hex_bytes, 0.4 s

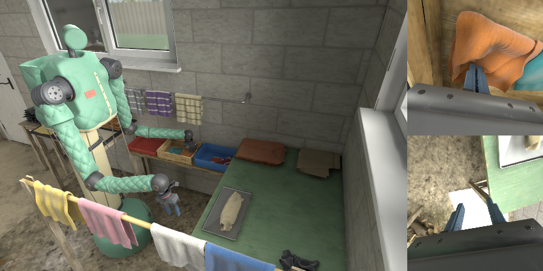R -216 1037 899, 23 97 -9, 89 -24 -38, 47. L -189 1351 1884, 5 99 12, -92 0 39, 2. Base. Camera 1974, -3 53 85, 100 6 0

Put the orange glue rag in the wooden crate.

80080080080080080093A7988BA80E800800800F1A800800800
